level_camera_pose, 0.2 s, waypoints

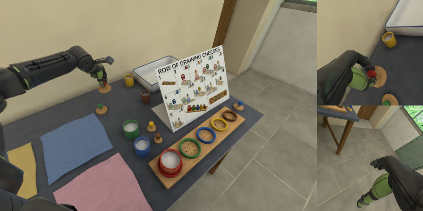R 582 383 -128, 0 100 0, 31 0 95, 96, tips 15 -12 123, 21 106 124, 4 106 125, -13 107 122, -28 104 102. L -284 446 610, 0 100 1, 10 1 -100, 15, tips 15 -31 124, 24 -61 125, 6 -61 125, -10 -41 57, -22 -41 52. Base. Head 18 45. Camera 574, 0 71 71, 100 0 0
R646596218500600500531500595096t500500500i500500500m500500500r500500500l500500500 L429612402500600501510501400015t500500500i500500500m500500500r500500500l500500500 B500500500 E500500

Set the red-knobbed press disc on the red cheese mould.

L436609392500600500509500400001t501490497i499506498m500504498r499499499l501501501
